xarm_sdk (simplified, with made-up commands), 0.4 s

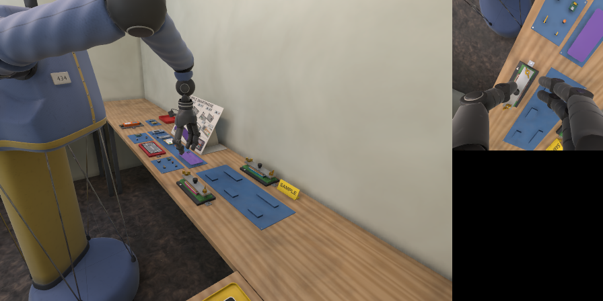R 581 87 982, -1 0 -100, 32 95 -1, 40, tips 0 -32 177, 15 30 178, -15 31 178. Base. Camera 906 -871 1422, -14 90 -41, 98 17 5
arm.set_servo_cartesian([581.5, 86.8, 982.0, -179.7, -0.3, 161.4])
arm.set_gripper_position(221)
arm.move_thumb(0.0, -31.7, 176.6)
arm.move_index(15.2, 30.2, 178.0)
arm.move_middle(-15.2, 30.6, 178.3)
base.move(0.0, 0.0, 0.0)

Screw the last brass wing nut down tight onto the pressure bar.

arm.set_servo_cartesian([581.7, 86.8, 990.6, -179.5, -0.5, 161.5])
arm.move_thumb(0.0, -31.4, 177.0)
arm.move_index(15.2, 30.9, 177.9)
arm.move_middle(-15.2, 30.7, 178.8)
